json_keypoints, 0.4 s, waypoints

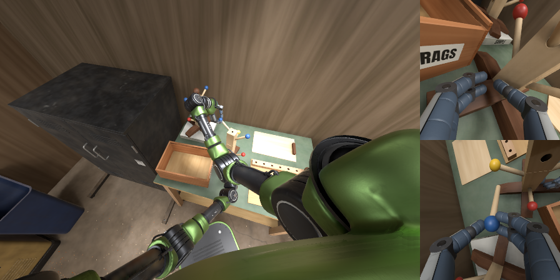R 658 -309 271, -14 -48 -87, -64 71 -29, 14, tips 0 -15 144, 12 17 146, -12 16 146. L 470 -277 62, 92 -10 -39, 9 -89 44, 9, tips 0 14 145, 12 -13 147, -12 -12 147. Camera 100 -26 882, 56 -22 -80, -36 -93 0
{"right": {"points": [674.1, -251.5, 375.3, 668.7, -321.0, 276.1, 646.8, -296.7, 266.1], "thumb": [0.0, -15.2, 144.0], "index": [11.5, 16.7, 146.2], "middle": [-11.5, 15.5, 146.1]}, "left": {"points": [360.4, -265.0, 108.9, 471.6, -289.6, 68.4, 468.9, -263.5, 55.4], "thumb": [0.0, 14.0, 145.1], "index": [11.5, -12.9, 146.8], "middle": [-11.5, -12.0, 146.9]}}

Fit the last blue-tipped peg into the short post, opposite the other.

{"right": {"points": [695.4, -162.6, 378.0, 658.7, -241.4, 294.6, 644.6, -227.8, 290.4], "thumb": [0.0, 6.4, 133.2], "index": [11.5, -2.4, 138.1], "middle": [-11.5, -3.4, 137.3]}, "left": {"points": [360.8, -263.5, 100.8, 472.1, -290.8, 61.4, 468.9, -260.2, 45.9], "thumb": [0.0, 14.2, 145.2], "index": [11.5, -12.8, 146.2], "middle": [-11.5, -23.4, 149.7]}}
